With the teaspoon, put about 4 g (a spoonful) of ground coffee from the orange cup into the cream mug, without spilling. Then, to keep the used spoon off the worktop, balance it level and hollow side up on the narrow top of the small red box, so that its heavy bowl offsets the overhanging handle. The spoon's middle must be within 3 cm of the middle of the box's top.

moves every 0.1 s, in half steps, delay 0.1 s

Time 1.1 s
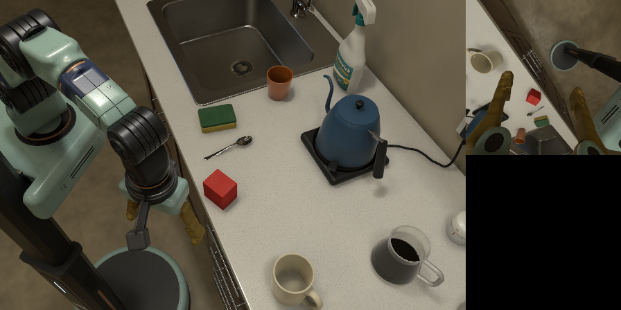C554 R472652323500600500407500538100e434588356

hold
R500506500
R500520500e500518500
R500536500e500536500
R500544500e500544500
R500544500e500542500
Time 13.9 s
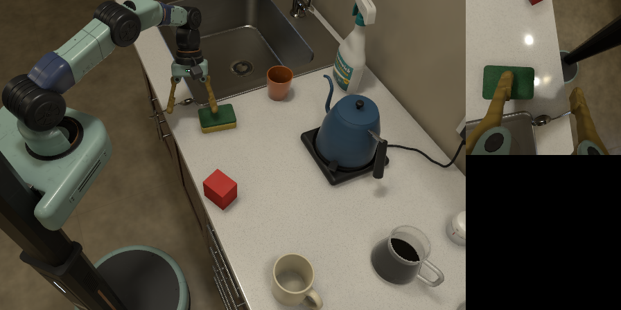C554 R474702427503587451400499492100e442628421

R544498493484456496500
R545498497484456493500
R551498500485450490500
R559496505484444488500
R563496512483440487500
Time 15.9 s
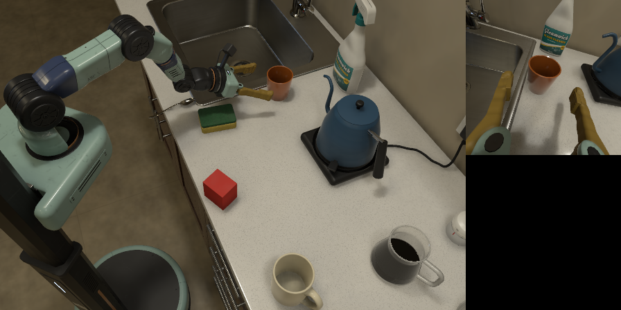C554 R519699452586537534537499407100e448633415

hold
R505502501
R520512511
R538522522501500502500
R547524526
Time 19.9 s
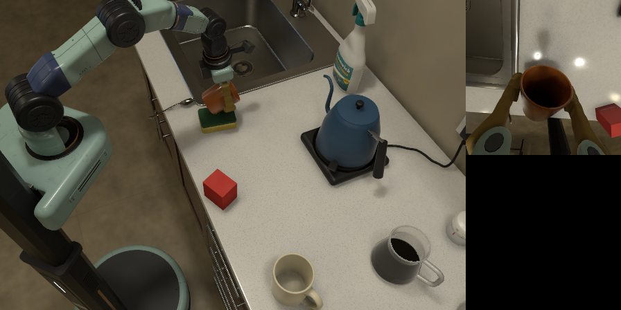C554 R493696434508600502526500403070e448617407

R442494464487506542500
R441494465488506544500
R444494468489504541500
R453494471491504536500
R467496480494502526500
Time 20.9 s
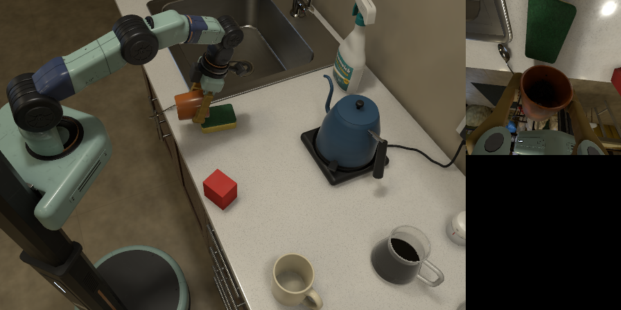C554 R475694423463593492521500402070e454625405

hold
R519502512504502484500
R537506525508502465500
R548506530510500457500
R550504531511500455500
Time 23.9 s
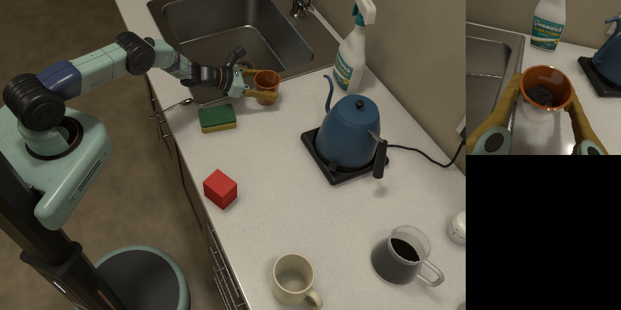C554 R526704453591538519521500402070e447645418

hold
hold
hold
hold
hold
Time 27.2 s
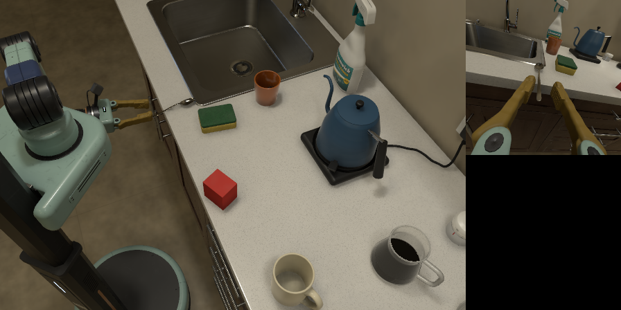C554 R442709436594514530531500405030e382651428

hold
R505508504487496494500
R508516507476494486500
R513522506471494482500
R514526508474492483500
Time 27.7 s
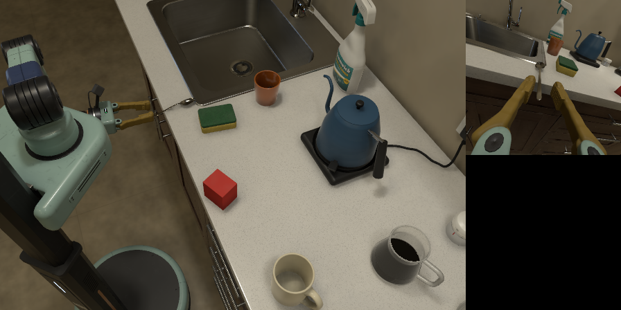C554 R443711437594512531533490406030e383654428

R511528507485494490500
R508524502494498497500
R504514500
hold
hold
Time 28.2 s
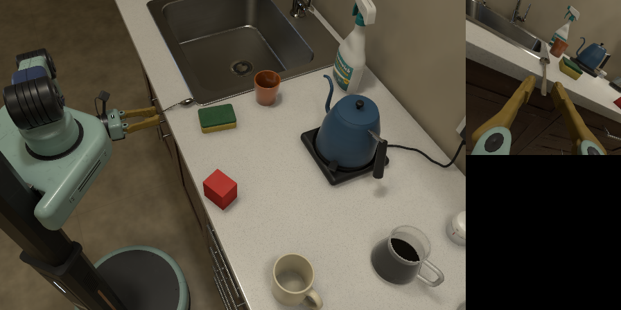C554 R446717438594508533534475409030e387662427

R500500500500500500470
hold
hold
hold
hold
hold
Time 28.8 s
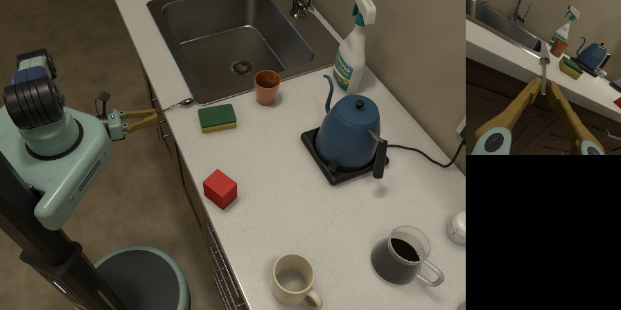C554 R446717438594508533534475410008e387662427

hold
hold
R503474505506502503500
R507448512511504507500
R516436516511504512500
R524434518508504514500
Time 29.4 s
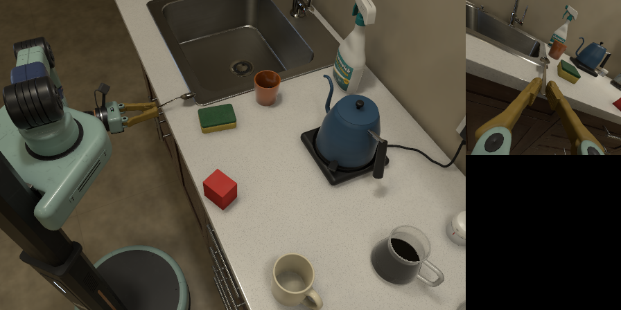C554 R447710439594511532534481408008e388656430

R531446517505504516500
R532458516501504518500
R538462517498504520500
R542458517497504523500
R546458515497504523500
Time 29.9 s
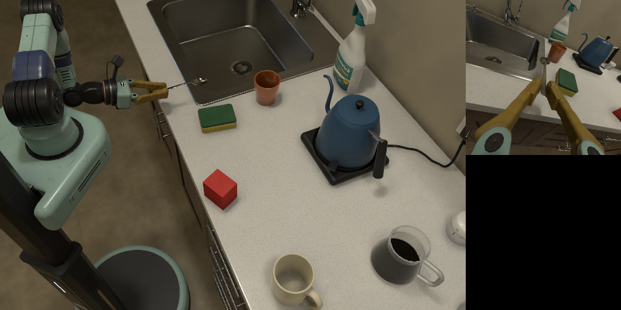C554 R456697444592528529533488406008e400633434

R544460512496504521500
R543460510496504521500
R544460509496504521500
R549460509496504521500
R550460506497504523500
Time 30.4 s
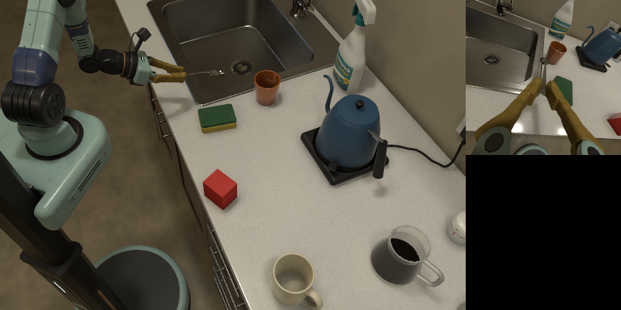C554 R468686447584548524531491405008e415610425

R548464502497504523500
R546466499498506520500
R549464497496506521500
R553460495497506523500
R550464494498504520500
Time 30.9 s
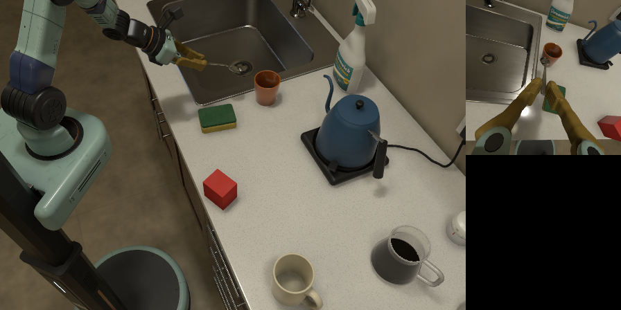C554 R482677447573566518528495404008e423598410

R543472494497504515500
R549482497497504515500
R558492501497504515500
R554508506
R543520507499500503500
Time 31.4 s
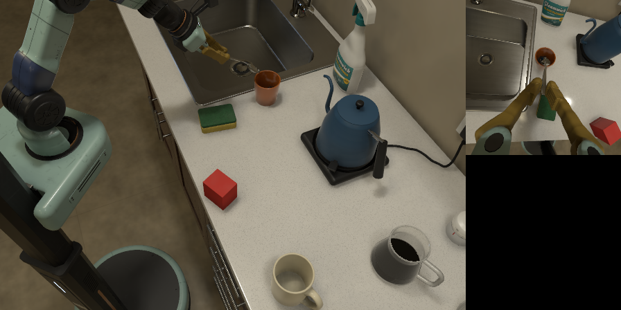C554 R496672446562577515525498403008e429598406

R524516505
hold
R497502499
hold
R502502499498500501500
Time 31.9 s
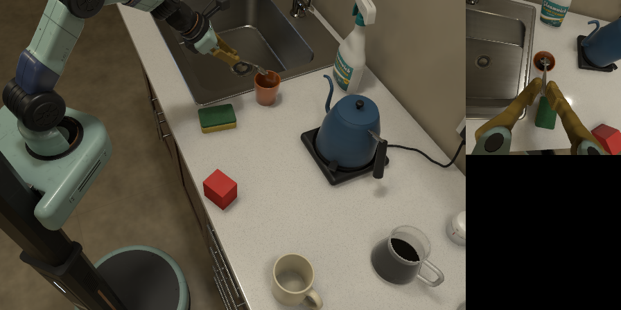C554 R500674447562577515525498403008e433601407

R511508498494500510500
R519514501491498521500
R522520506492498526500
R523522508493498525500
R523526508493496525500
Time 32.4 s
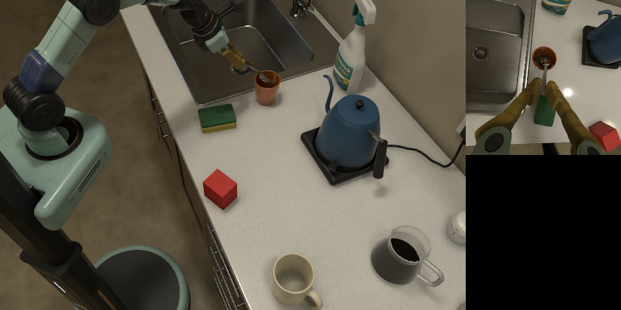C554 R504678447549586510526497403008e438606409

R520530507494496522500
R515532505496498514500
R511530503498500508500
R506524503
R504520502
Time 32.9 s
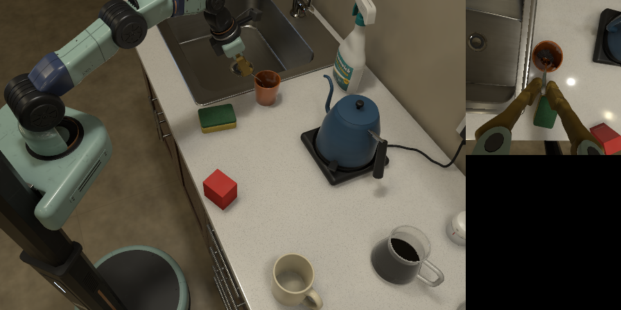C554 R508686448535593507528497404008e447622413

R504516502501500497500
R503514501502500496500
R504512500502500492500
R502510499503500489500
R503506501503500489500
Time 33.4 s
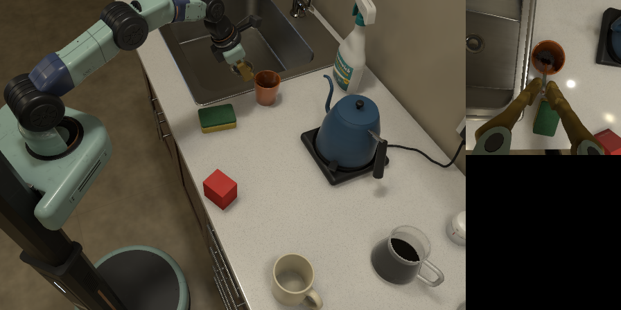C554 R509690449539592508528497404008e448623413

R503504501502500492500
R504504502503500494500
R504504502503500494500
R504504500502500492500
R502502499501500490500
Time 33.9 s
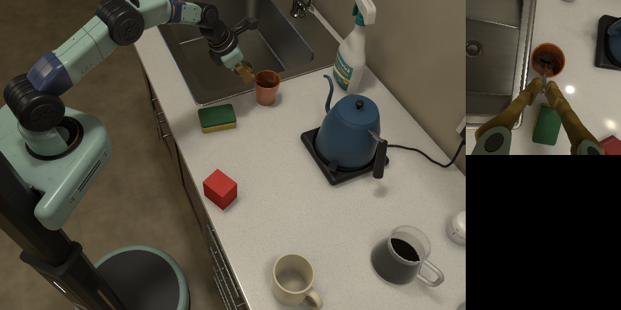C554 R510691449546588511528497404008e446620413

R497498499503500489500
R495496499503500489500
R494498497502500487500
R492498498502500487500
R492498498504500486500
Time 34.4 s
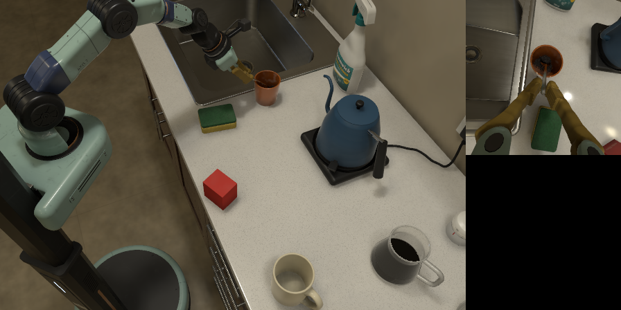C554 R509691449555583512527496404008e444616413

R492500498505500485500
R489502497505500485500
R488502495504500484500
R488502495504502479500
R489504497508502477500
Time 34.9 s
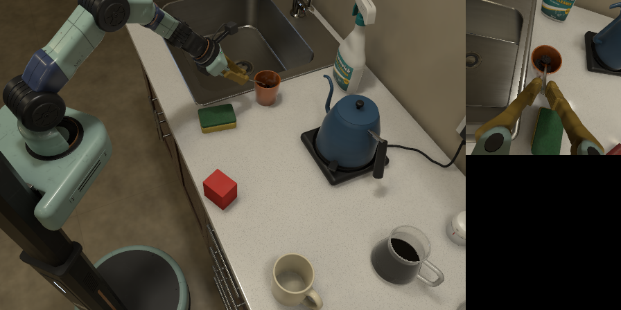C554 R506692448566573515527496404008e441613413

R488504500508500474500
R487506498508498474500
R487506498508498474500
R488506500508500474500
R490506499508500474500
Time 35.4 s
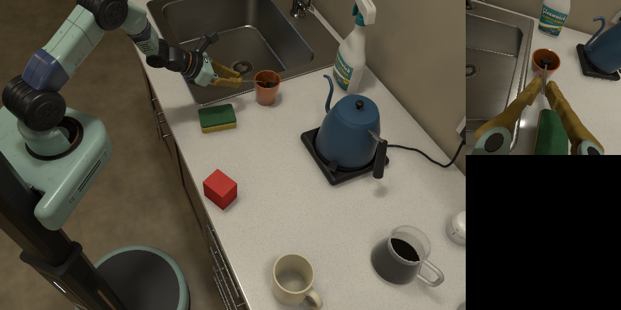C554 R502693447581555520526496404008e439615417

R490506499508500474500
R491504496507500473500
R491504496507500473500
R492498498508500474500
R493494500508500474500
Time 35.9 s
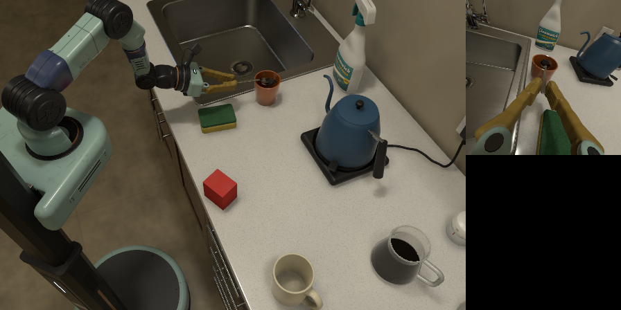C554 R500694446592531523525496403008e438625422

R495490499507500475500
R496488498504500479500
R497492499503502489500
hold
hold
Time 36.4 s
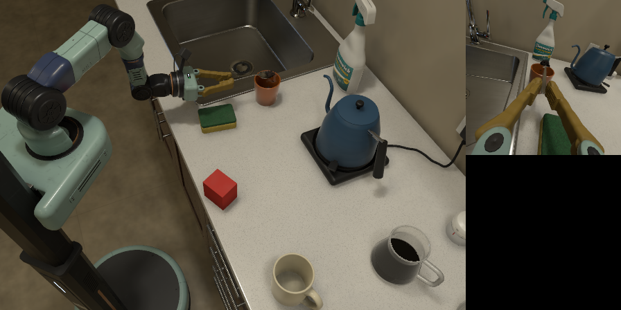C554 R498692446596515524524497403008e437633425

hold
hold
hold
hold
R500496500501498495500
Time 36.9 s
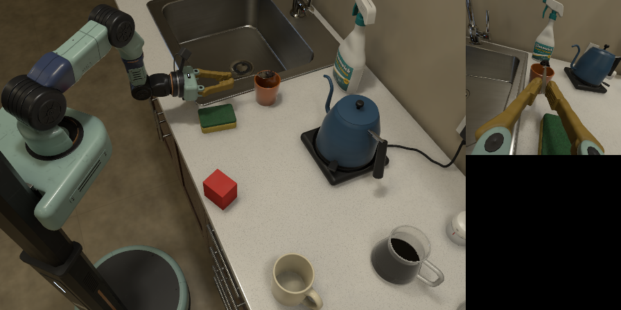C554 R499692446596515523524497403008e437633426

R502494499502500492500
R501490497505500488500
R500486493505502485500
R501486481504504486500
R501486469501508490500
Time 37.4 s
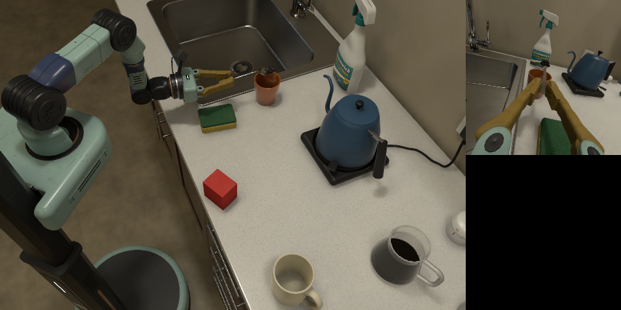C554 R499689445597505523523497403008e438636426

R501484458501512495500
R502484448501516497500
R503484438500518500500
R504484431500520500500
R505484425500522500500
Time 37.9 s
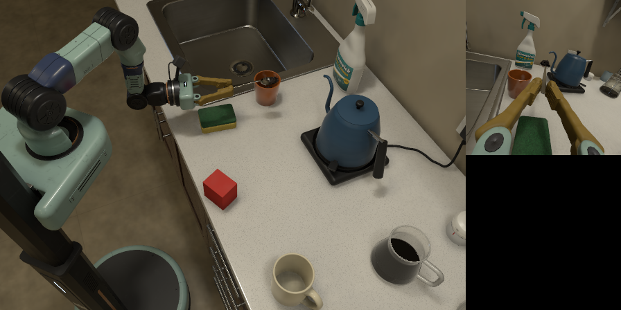C554 R499685432599502512512497401008e439634424

R505486421499524498500
R506486418501524497500
R506488418502524499500
R508492417500524500500
R508494417500524500500
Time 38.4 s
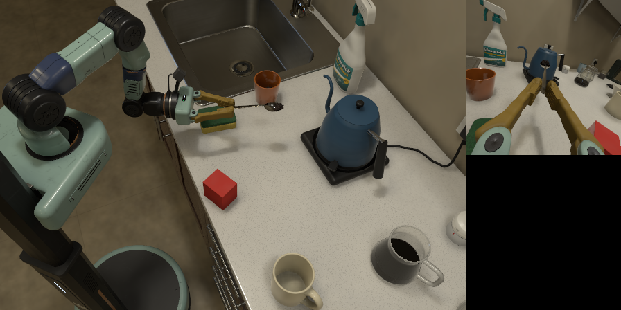C554 R500682411600502491491497400008e444630420

R509494419500524500500
R510496418499524498500
R509498416499524498500
R509500416500524500500
R510500418500524500500
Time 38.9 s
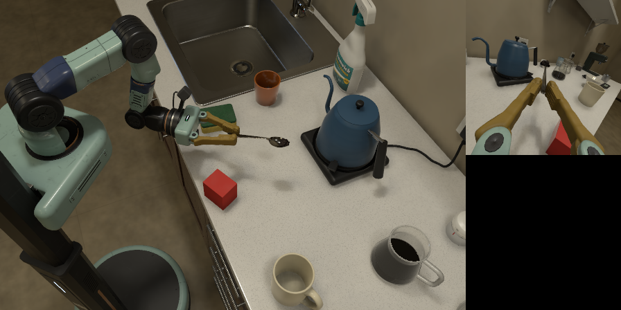C554 R502681389596501471471497404008e451630411

R512502417500524500500
R512504417500524500500
R514506416500522500500
R514508416500522500500
R513510419500522500500
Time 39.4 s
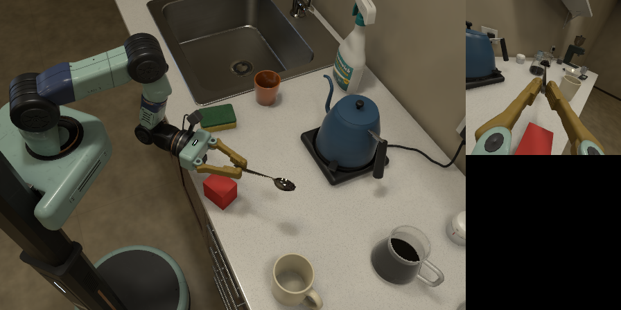C554 R505682366588501452452497412008e458630398

R513510426500522500500
R511512431500520500500
R511512438501516502500
R511512443501514502500
R509510448500514500500
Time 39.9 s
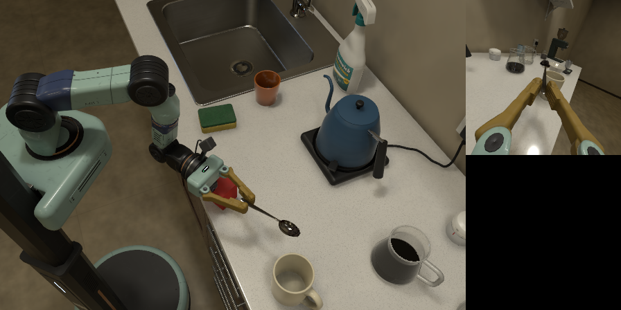C554 R508684348578501438438497422008e461633385

R508510458500512500500
R508508465501510502500
R506506471501508502500
R503506477500506500500
R503504485
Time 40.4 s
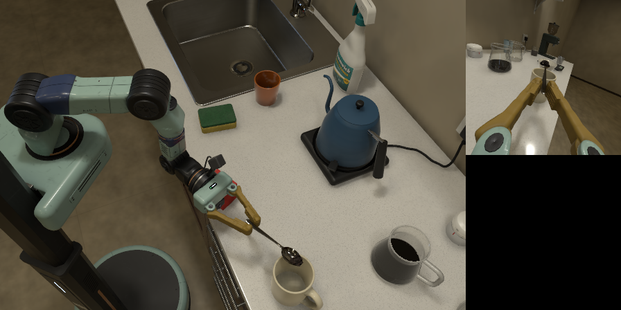C554 R510687337572502431431497428008e462635379

R502502492500502500500
hold
hold
hold
hold
